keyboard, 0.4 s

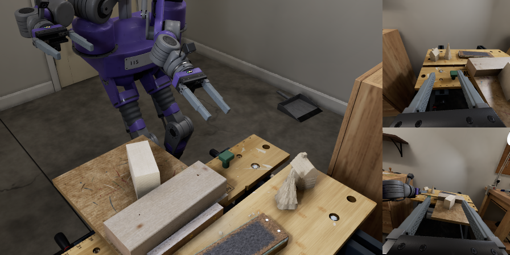R -299 342 815, 71 7 -70, -70 -7 -71, 80. L 59 463 715, 57 36 -74, -76 -12 -64, 56. Camera 567, 0 58 81, 100 1 0

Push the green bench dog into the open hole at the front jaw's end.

L> a7 f30 s46 i11 q2 j1
